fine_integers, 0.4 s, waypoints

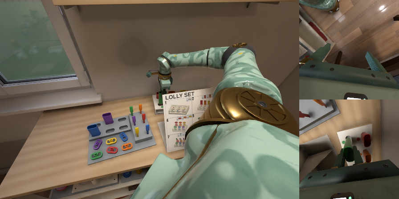R 365 -568 944, 1 -1 -100, 68 -74 1, 24. L 323 430 799, 0 0 -100, 0 100 0, 110. Base. Head -54 43. Camera 102 -67 1416, 43 -60 -68, -81 -58 0
36496,-56756,94433,29182,11379,41,2385,32322,43018,79864,11,-31407,-5,11000,0,0,0,-9464,7457

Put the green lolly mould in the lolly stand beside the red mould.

36683,-56795,93736,29188,11379,39,35,32324,43035,79851,10,-31410,-5,11000,0,-13,5,-9452,7460
